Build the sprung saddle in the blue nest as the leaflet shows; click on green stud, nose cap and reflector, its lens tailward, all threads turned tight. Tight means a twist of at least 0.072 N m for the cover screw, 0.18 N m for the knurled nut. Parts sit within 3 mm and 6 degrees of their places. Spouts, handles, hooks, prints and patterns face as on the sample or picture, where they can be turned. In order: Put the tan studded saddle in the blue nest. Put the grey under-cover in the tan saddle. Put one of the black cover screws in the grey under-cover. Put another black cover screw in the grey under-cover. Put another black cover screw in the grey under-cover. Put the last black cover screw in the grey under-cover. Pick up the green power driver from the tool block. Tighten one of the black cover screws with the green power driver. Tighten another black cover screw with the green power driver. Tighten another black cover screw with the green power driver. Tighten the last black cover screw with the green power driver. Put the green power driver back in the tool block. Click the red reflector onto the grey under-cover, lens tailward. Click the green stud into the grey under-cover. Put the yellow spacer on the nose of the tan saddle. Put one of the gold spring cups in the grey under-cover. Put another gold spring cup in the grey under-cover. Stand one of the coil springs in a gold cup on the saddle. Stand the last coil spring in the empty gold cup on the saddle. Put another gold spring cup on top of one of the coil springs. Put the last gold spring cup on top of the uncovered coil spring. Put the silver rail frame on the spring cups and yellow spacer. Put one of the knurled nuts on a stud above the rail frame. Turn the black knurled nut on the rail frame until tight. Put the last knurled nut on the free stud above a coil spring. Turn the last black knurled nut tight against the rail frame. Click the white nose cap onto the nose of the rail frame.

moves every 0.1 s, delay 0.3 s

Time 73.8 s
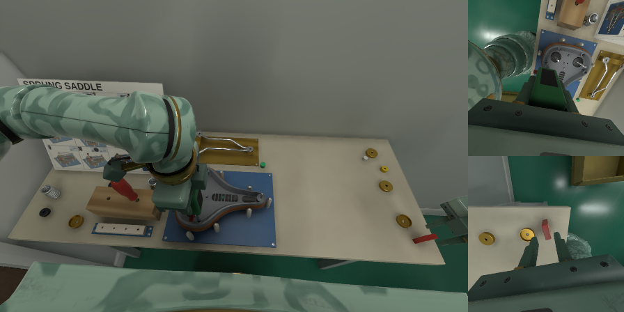C556 R630641281500600500517500402032e636540225 L474600290497600501508499600042e406555305

hold
hold
hold
L499502501
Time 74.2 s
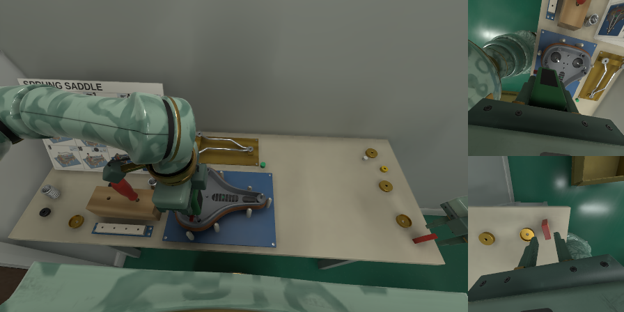C556 R630641281500600500517500402032e636540225 L474600290497600501507499600042e406555305

L499499501
L499498501500499500500
L499498501501497500500
L499497500501496500500
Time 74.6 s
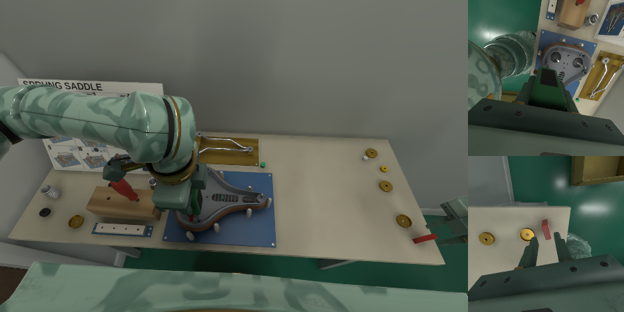C556 R630641281500600500517500402032e636540224 L474600290497600501507500600042e405555305

L500496500501496500500
L500494500
L499493500
L496491502
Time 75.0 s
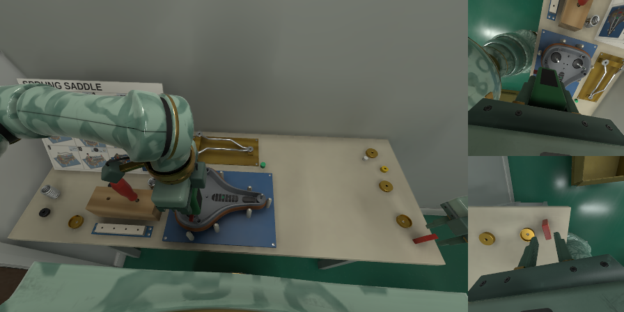C556 R630641280500600500517500402032e636540224 L474600290498600500504500600042e405554305

L491490506500499500500
L482493513
L475496517e471503483
L476498516500499500500e474505483
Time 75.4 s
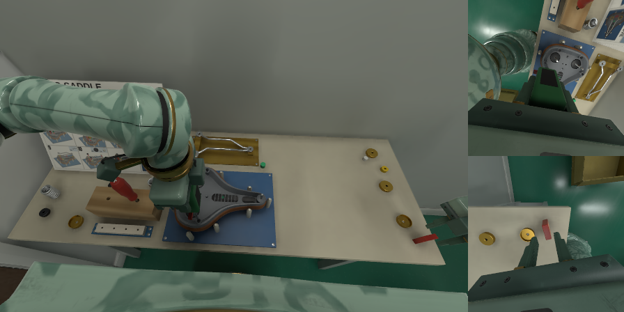C556 R630641280500600500517500402032e636540224 L473597291498600501502499600042e404551305

L482498512e481500488
L489498508500500500500
L493498505
L495499503
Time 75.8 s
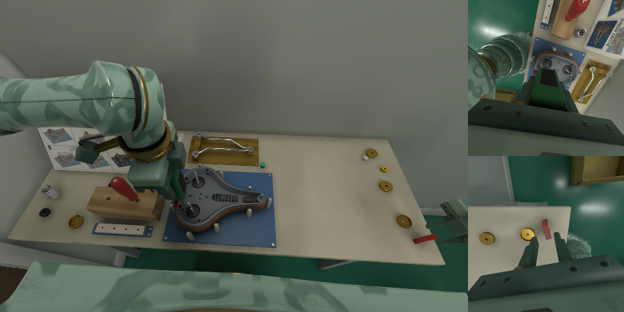C556 R630641281500600500518500402032e636540224 L464595297498600501500499600042e394552299

hold
L499499500
hold
hold
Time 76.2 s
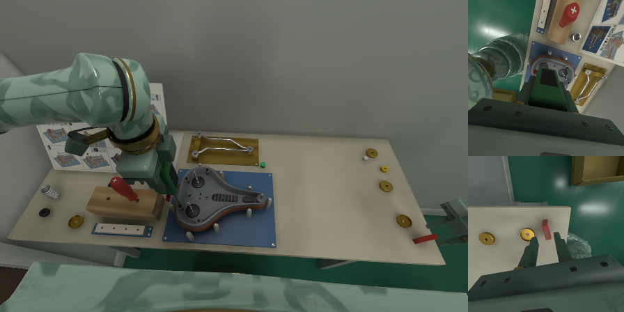C556 R630641280500600500517500402032e636540224 L460595300498600500500500600042e390551297

hold
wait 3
L499503500
L499507499
L499507499
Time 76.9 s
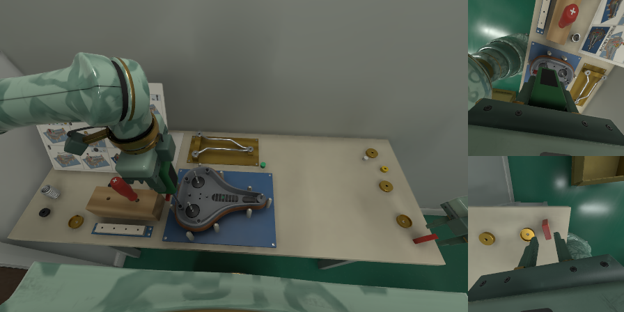C556 R630641280500600500517500402032e636540224 L460595300498600500500500600042e390551296

L500505499
L500504500
L500503500
L500503500
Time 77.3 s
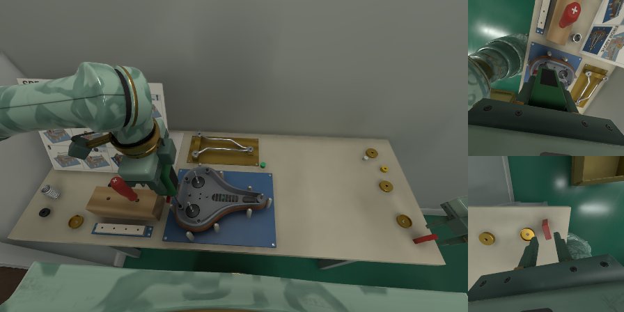C556 R630641280500600500517500402032e636540224 L460598300498600500500500600042e390553296

L500504500
L500505500
L499506500
hold
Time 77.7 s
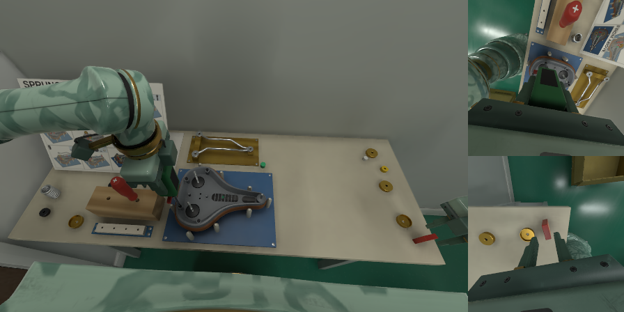C556 R630641281500600500517500402032e636540224 L460599300498600500500500600042e390554296

L499507500
hold
L500507500
hold
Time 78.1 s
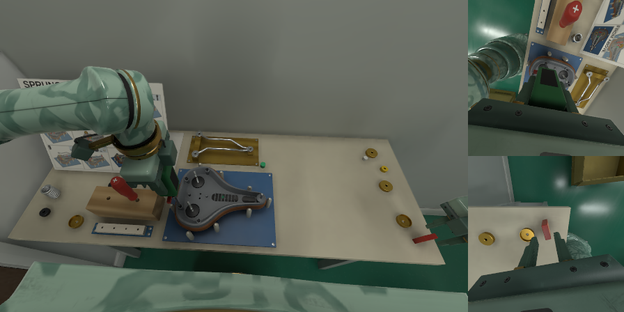C556 R630641281500600500517500402032e636540225 L460599300498600500500500600042e389554296

hold
L499507500
hold
hold
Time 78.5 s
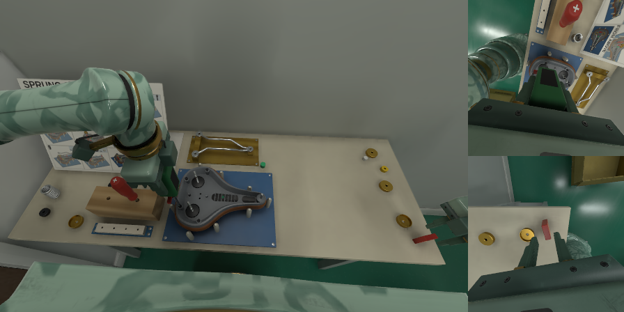C556 R630641281500600500517500402032e636540224 L460599300498600500500500600042e389554296

hold
L500507500
L500508500
hold
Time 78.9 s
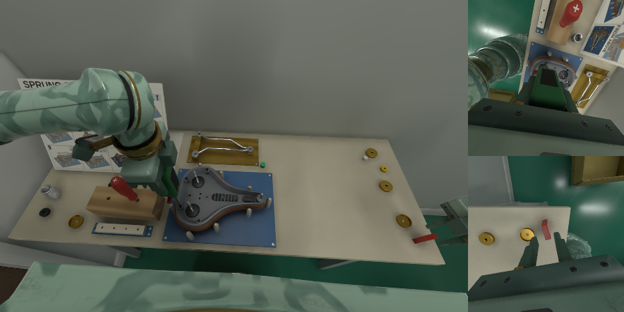C556 R630641281500600500517500402032e636540225 L460599300498600500500500600042e389554295

L499508500
hold
hold
hold
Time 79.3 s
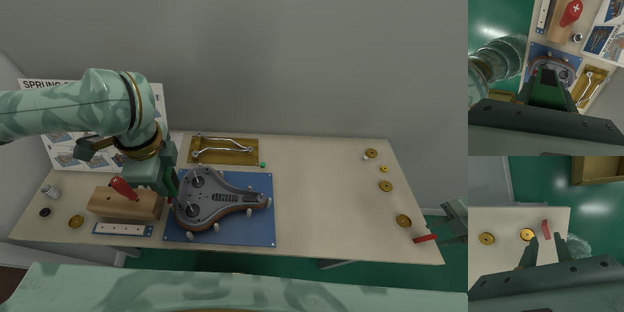C556 R630641281500600500517500402032e636540225 L460599300498600500500500600042e389555296

hold
hold
hold
hold
